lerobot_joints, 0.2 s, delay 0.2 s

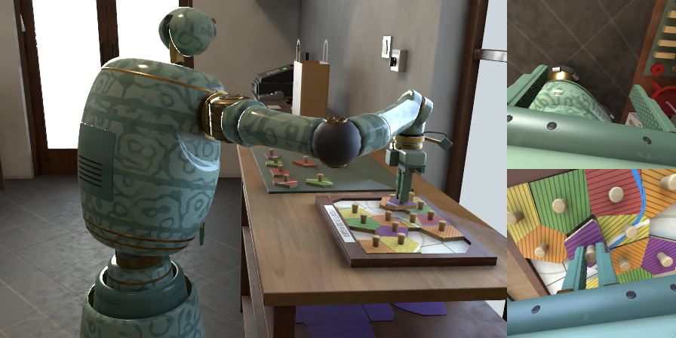R joints 112 99 -88 104 131 -119 87, 394 -557 870, 0 0 -100, -66 -75 0, 14. L joints 0 -1 3 105 35 -107 71, 348 255 491, -1 0 -100, 65 -76 0, 110. Torso joints 170. Base. Camera -627 -1061 1243, 68 68 -28, 71 -71 2
{"right_j1.pos": 111.7, "right_j2.pos": 98.8, "right_j3.pos": -88.0, "right_j4.pos": 104.3, "right_j5.pos": 131.1, "right_j6.pos": -118.9, "right_j7.pos": 86.9, "right_grip.pos": 13, "left_j1.pos": 0.3, "left_j2.pos": -0.9, "left_j3.pos": 3.3, "left_j4.pos": 104.9, "left_j5.pos": 34.5, "left_j6.pos": -107.4, "left_j7.pos": 71.0, "left_grip.pos": 100, "t1.pos": 169.6, "forward.pos": 0.0, "left.pos": 0.0, "turn_left.pos": 0.0}

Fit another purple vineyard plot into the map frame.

{"right_j1.pos": 110.4, "right_j2.pos": 99.2, "right_j3.pos": -90.2, "right_j4.pos": 104.7, "right_j5.pos": 127.8, "right_j6.pos": -113.8, "right_j7.pos": 84.7, "right_grip.pos": 0, "left_j1.pos": 0.3, "left_j2.pos": -0.9, "left_j3.pos": 3.3, "left_j4.pos": 104.9, "left_j5.pos": 34.5, "left_j6.pos": -107.4, "left_j7.pos": 71.0, "left_grip.pos": 100, "t1.pos": 169.6, "forward.pos": 0.0, "left.pos": 0.0, "turn_left.pos": 0.0}
